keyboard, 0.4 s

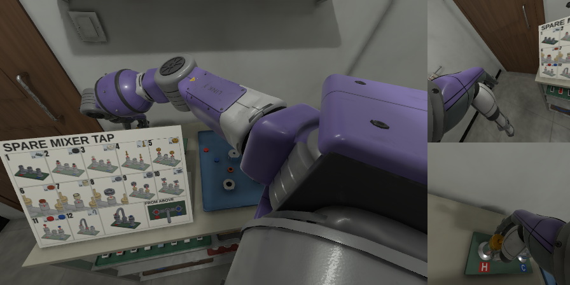R -324 395 486, 0 100 -1, 32 1 95, 35, tips 15 21 124, 24 71 125, 6 72 125, -10 41 63. L -424 165 -171, 0 100 0, 86 0 -51, 96, tips 15 12 123, 21 -106 124, 4 -106 125, -13 -107 122. Base. Head -60 43. Camera 484, 0 68 74, 100 0 0

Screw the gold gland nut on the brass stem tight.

R> w1 q23 z8 thumb 0 -3 0 index 0 5 0 middle 0 5 0
